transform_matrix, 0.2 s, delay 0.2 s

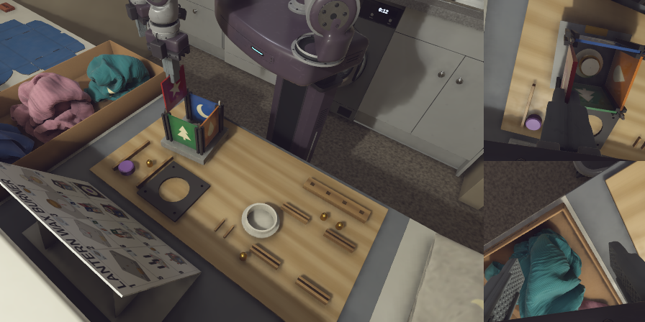R 313 -289 206, 0 0 -100, 0 100 0, 94. L 346 -39 231, 0 1 -100, -48 88 1, 3. Base. Camera 595 617 720, -39 -50 -78, -83 56 6
right matrix: -1.000 0.000 -0.002 0.313 0.000 1.000 0.000 -0.289 0.002 0.000 -1.000 0.206; gripper: 0.094
left matrix: -0.878 -0.478 -0.004 0.346 -0.478 0.878 0.009 -0.039 0.000 0.010 -1.000 0.231; gripper: 0.003
base: 0.000 0.000 0.000

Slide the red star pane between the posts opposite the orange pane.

right matrix: -1.000 0.000 -0.001 0.313 0.000 1.000 -0.002 -0.289 0.001 -0.002 -1.000 0.206
left matrix: -0.878 -0.478 -0.004 0.346 -0.478 0.878 0.008 -0.039 -0.001 0.009 -1.000 0.222; gripper: 0.000
